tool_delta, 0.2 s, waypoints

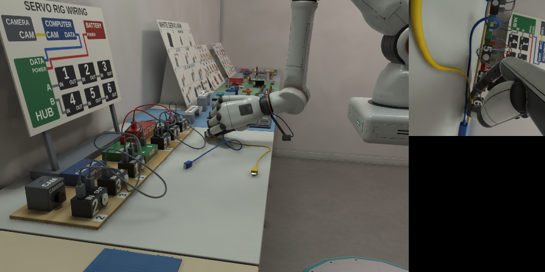R 31 320 1167, -55 50 67, -81 -10 -58, 0, tips 28 52 176, 31 85 178, 8 53 98, -14 52 85, -30 52 79. Base. Camera 344, 0 28 96, 100 -1 0

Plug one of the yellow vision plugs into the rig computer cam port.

R489499496502500500500t506501500i500496499r500499501l501500500 B500500500
